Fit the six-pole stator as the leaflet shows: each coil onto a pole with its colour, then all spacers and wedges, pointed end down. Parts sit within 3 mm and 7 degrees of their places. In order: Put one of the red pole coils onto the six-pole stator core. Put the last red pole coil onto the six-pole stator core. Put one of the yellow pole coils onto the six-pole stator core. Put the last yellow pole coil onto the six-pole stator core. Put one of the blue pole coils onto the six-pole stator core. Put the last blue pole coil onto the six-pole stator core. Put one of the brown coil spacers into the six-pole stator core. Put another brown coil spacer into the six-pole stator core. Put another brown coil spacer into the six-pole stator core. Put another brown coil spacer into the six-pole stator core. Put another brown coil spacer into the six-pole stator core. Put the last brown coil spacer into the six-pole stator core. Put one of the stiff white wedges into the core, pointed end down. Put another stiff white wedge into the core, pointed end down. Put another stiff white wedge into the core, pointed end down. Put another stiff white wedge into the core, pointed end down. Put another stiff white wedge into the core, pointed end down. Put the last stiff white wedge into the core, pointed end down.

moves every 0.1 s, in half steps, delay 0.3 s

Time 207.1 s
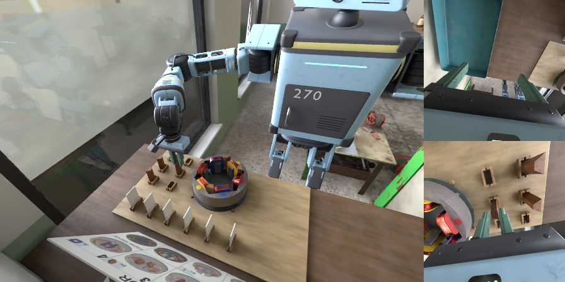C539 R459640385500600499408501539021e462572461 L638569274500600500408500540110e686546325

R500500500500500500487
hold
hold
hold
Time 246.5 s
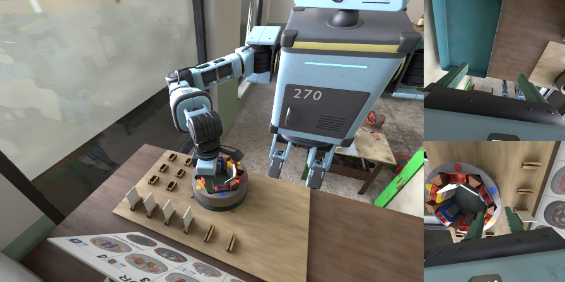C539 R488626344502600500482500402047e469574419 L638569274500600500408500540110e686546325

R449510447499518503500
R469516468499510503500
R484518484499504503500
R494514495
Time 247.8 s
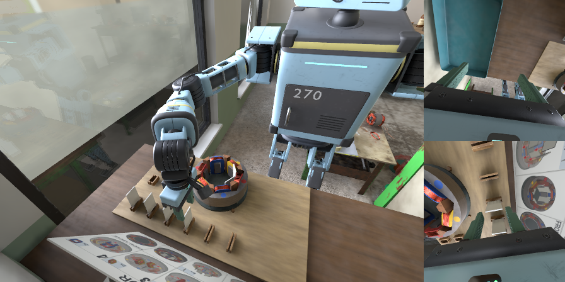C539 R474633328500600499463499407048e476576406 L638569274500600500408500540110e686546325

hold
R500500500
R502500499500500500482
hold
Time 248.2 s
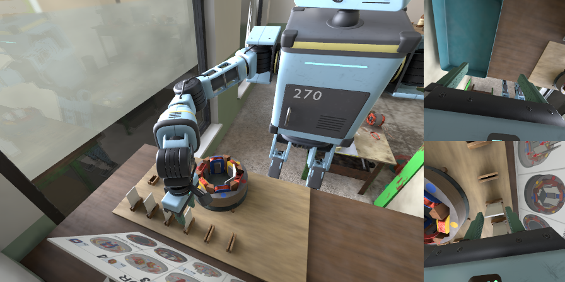C539 R473636328500600500461500408048e477578406 L638569274500600500408500540110e686546325

R500500500
hold
hold
hold
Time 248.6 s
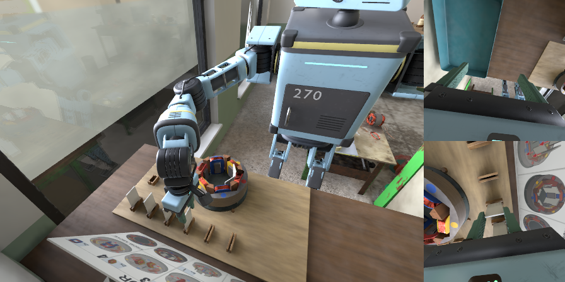C539 R474636328500600500461500408039e477578406 L638569274500600500408500540110e686546325

R500484500
R500464500
R500436500
R500418500
R501406502
R502410508500498500500
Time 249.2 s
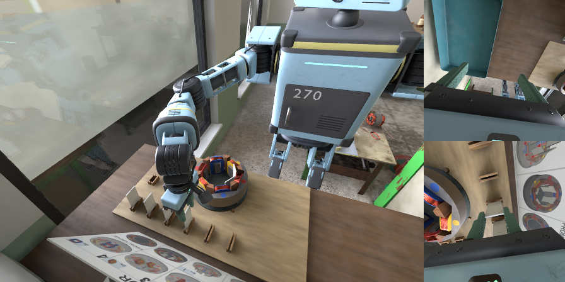C539 R474631328500600500461500408039e476574406 L638569274500600500408500540110e686546325

R508428525500490500500
R516448545499482498500
R524472568501474497500
R530490583501466497500
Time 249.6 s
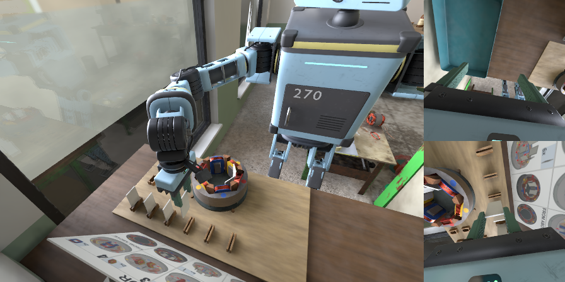C539 R474612330500600499462499407039e474567408 L638569274500600500408500540110e686546325

R533500590501464497500
R533502590501464496500
R532504586501466496500
R527512579501470497500
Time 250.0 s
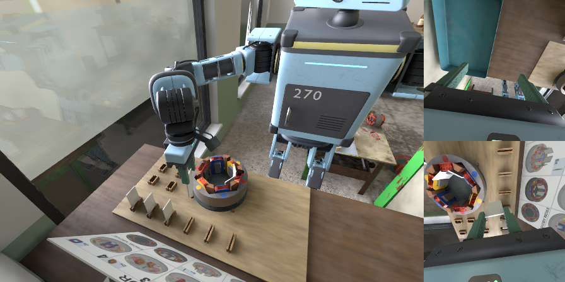C539 R480607345500600499483499402039e467567422 L638569274500600500408500540110e686546325

R517528562501476497500
R507544542501482497500
R500544519e497506522
R495534506
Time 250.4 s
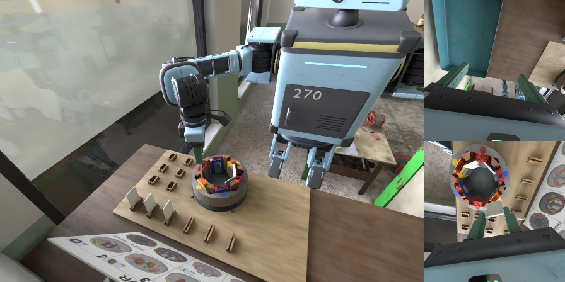C539 R486608362502600499506499400039e463568437 L638569274500600500408500540110e686546325

R496516501
R500506500
hold
hold
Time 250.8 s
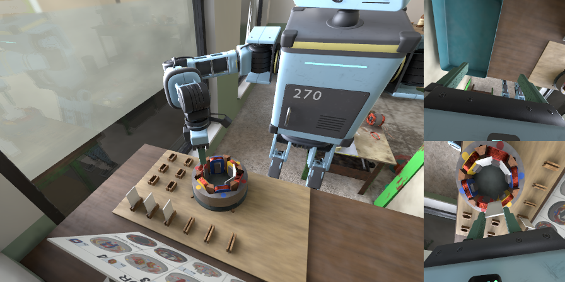C539 R485616366503600500512499401039e462569440 L638569274500600500408500540110e686546325

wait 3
R498502501
R498504501
R498508501
R500512500
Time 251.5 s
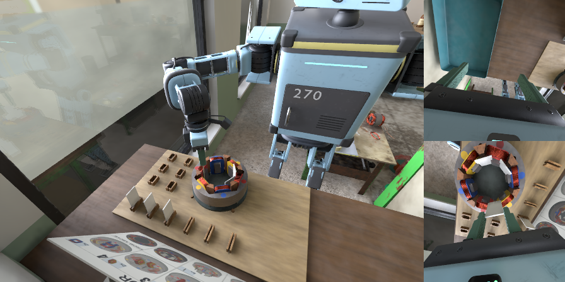C539 R485617366503600499512499401039e462569440 L638569274500600500408500540110e686546325

R500518500
R500524500500498500500
R500534500
R500542500500500500500
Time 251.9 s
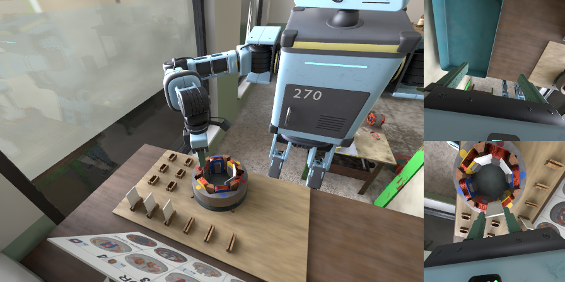C539 R485619366503600500511499401039e462570440 L638569274500600500408500540110e686546325

R502548499
R500546500
R501538502
R501528502
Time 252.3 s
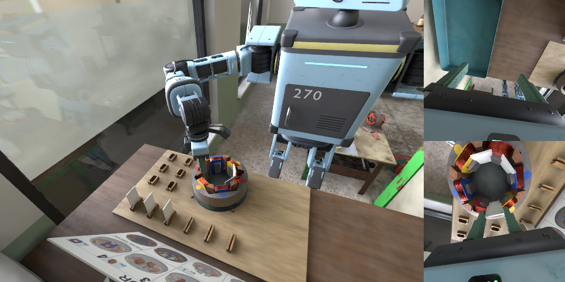C539 R485628366503600500512499401039e462573440 L638569274500600500408500540110e686546325

R500516500
hold
hold
hold
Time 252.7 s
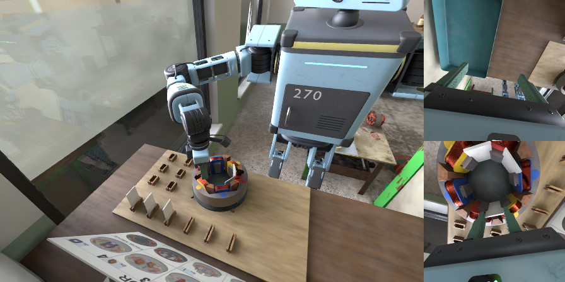C539 R485634366503600500512499401039e463575441 L638569274500600500408500540110e686546325

hold
R500500500500500500510
R500500500500500500506
hold
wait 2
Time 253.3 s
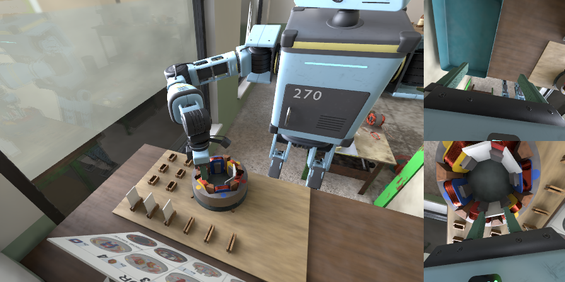C539 R485634366503600500512499401049e463576441 L638569274500600500408500540110e686546325

hold
R500482500
R499466498
R489460487500506500500
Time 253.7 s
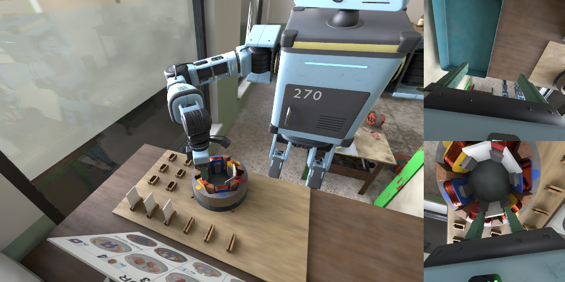C539 R485634366503600500512499401045e463576441 L638569274500600500408500540110e686546325

R477468474500514500500
R458480455501522502500
R445494440501528502500
R436502432501534502500
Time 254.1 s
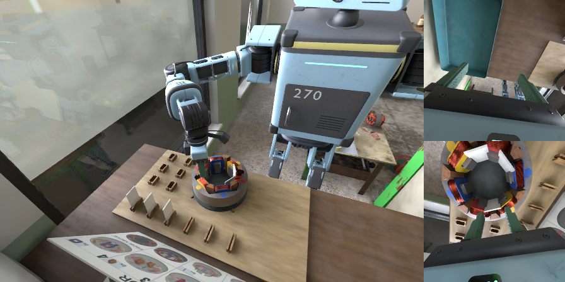C539 R483627364503600499507499400045e463573439 L638569274500600500408500540110e686546325

R433502429501536502503
R435502428499534504500e521494433
R438504431499532504500e525492433
R448506441499528503500
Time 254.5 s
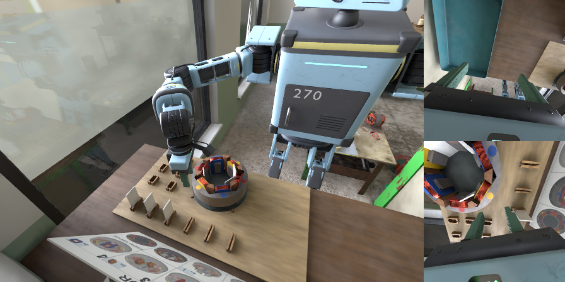C539 R470626350502600500484500401048e466574427 L638569274500600500408500540110e686546325

R458510455499522503500
R473516473499514503500
R488520487501508502500
R497514497
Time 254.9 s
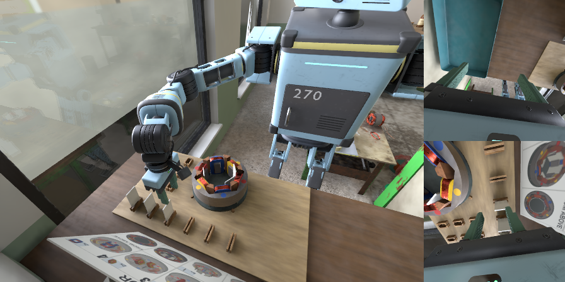C539 R459628337501600500464500407048e471573414 L638569274500600500408500540110e686546325

hold
hold
hold
hold
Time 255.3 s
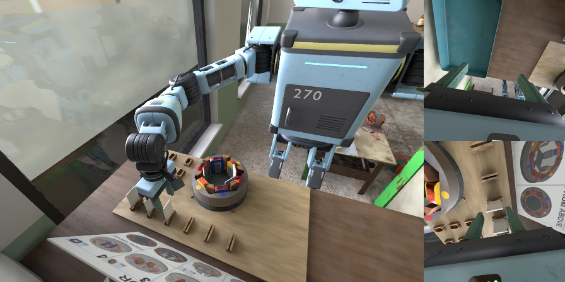C539 R457630336500600500460500408048e473574411 L638569274500600500408500540110e686546325

R497512499
R497524499
R500530500498498501500
R500524500
R499514503
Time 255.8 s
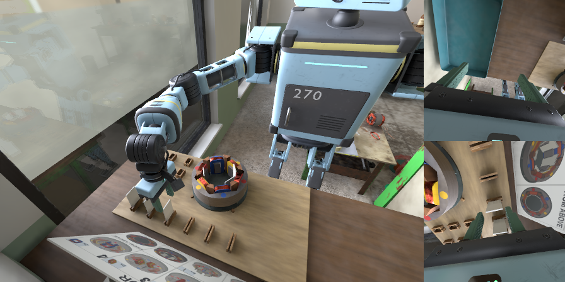C539 R457633336500600500460500408048e473575411 L638569274500600500408500540110e686546325

R500504500
hold
R500500500500500500482
hold
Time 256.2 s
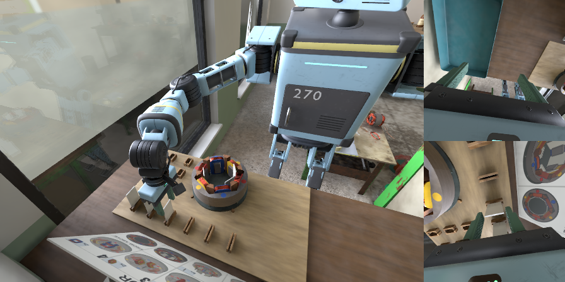C539 R457636336500600499461499408048e473577412 L638569274500600500408500540110e686546325

R500500500
hold
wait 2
R500482500
R500460500
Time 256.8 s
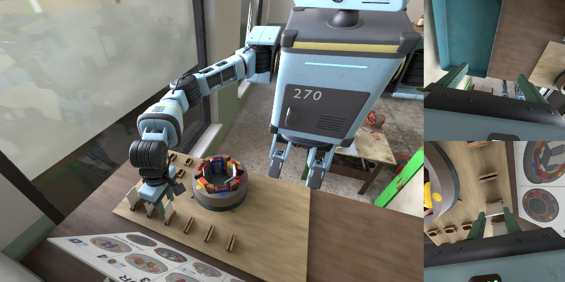C539 R457636336500600499461499408039e473577412 L638569274500600500408500540110e686546325

R499432498
R500414500
R503402503500504500500
R511408507502512499500
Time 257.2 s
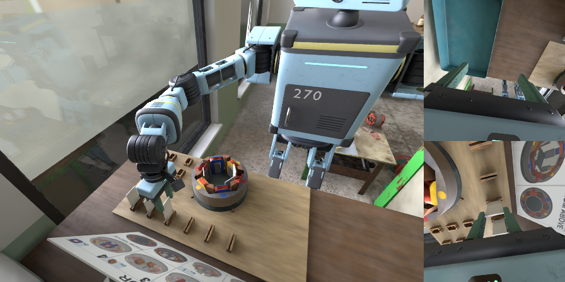C539 R457628335500600499461499408039e472573412 L638569274500600500408500540110e686546325

R526430515502532499500
R543454524500552500500
R556480532499566498500
R562494537499574498500
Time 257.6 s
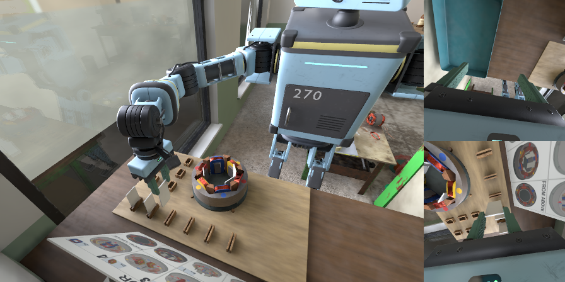C539 R460609337500600499451499413039e471566413 L638569274500600500408500540110e686546325

R564500536499578498500
R564500536499578498500
R564500536497578499500
R564502536497578499500
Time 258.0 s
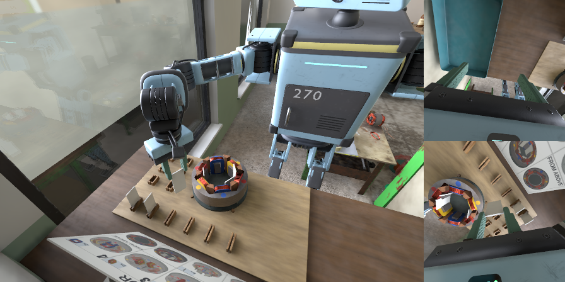C539 R472607345500600498414499450039e467567421 L638569274500600500408500540110e686546325

R564504536497578499500
R561510533499574498500e495502516
R547528523499562498500
R533544512499546498500
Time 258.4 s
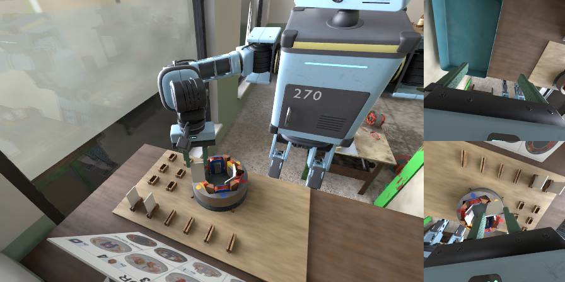C539 R486607352499600496400499505039e465569427 L638569274500600500408500540110e686546325

R516546503500526500500
R503534497
R501516496
hold
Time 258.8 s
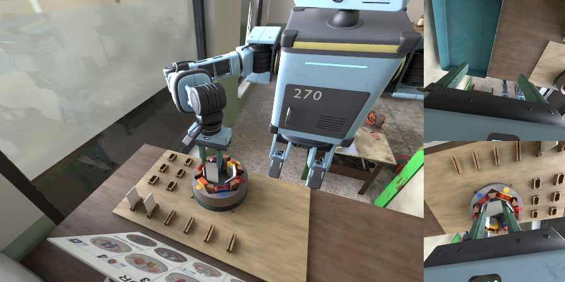C539 R494615356499600497408500539039e465571428 L638569274500600500408500540110e686546325

hold
hold
hold
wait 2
R498502501498500501500
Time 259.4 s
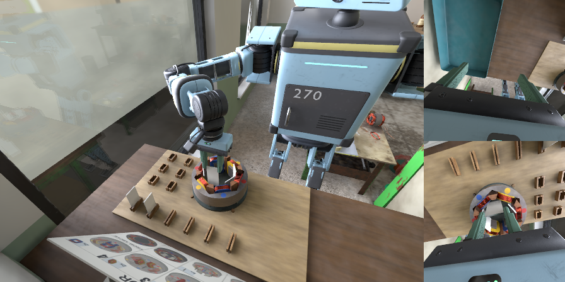C539 R494617355498600496408500539039e465572428 L638569274500600500408500540110e686546325

R498506501
R498510501498500501500
R500512500
R500516500
R500522500
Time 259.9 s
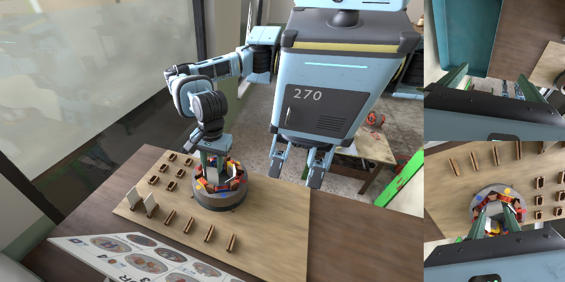C539 R494618355498600495408500539039e465573428 L638569274500600500408500540110e686546325

R500534500
R500544500
R500548500
R500548500
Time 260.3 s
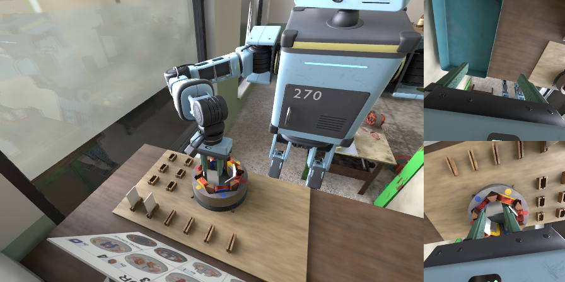C539 R494623355498600495408500539039e465575429 L638569274500600500408500540110e686546325

R500538500
R500528500
R500514500
hold
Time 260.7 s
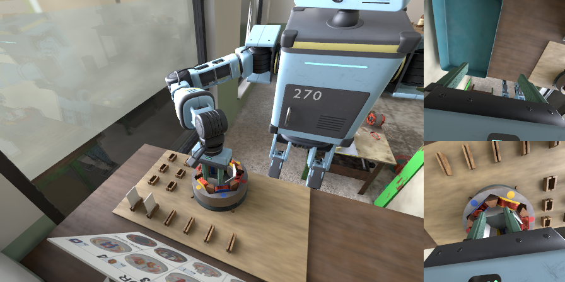C539 R494633355498600495408500539039e466578429 L638569274500600500408500540110e686546325

hold
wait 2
R500502500500500500510
R500502500500500500506
hold
